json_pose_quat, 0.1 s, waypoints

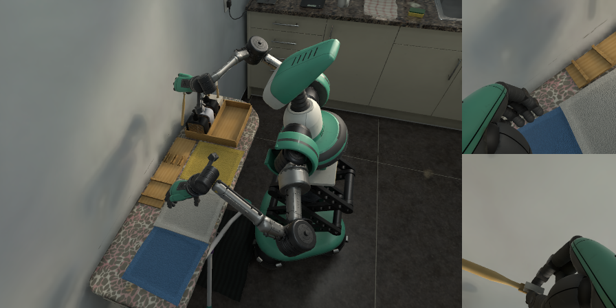R 600 -18 1095, 29 -65 -71, 96 22 19, 0, tips 16 38 124, 16 57 125, 7 45 62, -10 43 56, -22 42 51. L 401 464 1016, 1 0 -100, -100 0 -1, 59, tips 15 -10 124, 21 -84 125, 4 -84 125, -12 -84 122, -28 -86 109. Base. Camera 48 923 1903, 23 -61 -76, -95 -30 -5
{"right": {"position": [0.600, -0.018, 1.095], "rotation": [0.346, 0.604, 0.699, -0.162], "gripper": 0.000, "thumb": [0.016, 0.038, 0.124], "index": [0.016, 0.057, 0.125], "middle": [0.007, 0.045, 0.062], "ring": [-0.010, 0.043, 0.056], "little": [-0.022, 0.042, 0.051]}, "left": {"position": [0.401, 0.464, 1.016], "rotation": [0.002, -0.706, 0.708, -0.004], "gripper": 0.059, "thumb": [0.015, -0.010, 0.124], "index": [0.021, -0.084, 0.125], "middle": [0.004, -0.084, 0.125], "ring": [-0.012, -0.084, 0.122], "little": [-0.028, -0.086, 0.109]}, "base": [0.000, 0.000, 0.000]}

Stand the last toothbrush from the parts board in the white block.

{"right": {"position": [0.603, -0.059, 1.105], "rotation": [0.351, 0.602, 0.697, -0.172], "thumb": [0.018, 0.048, 0.121], "index": [0.018, 0.048, 0.121], "ring": [-0.010, 0.044, 0.055], "little": [-0.021, 0.041, 0.052]}, "left": {"position": [0.401, 0.463, 1.016], "rotation": [0.003, -0.703, 0.712, -0.003], "gripper": 0.060, "index": [0.021, -0.083, 0.125]}, "base": [0.000, -0.001, 0.000]}
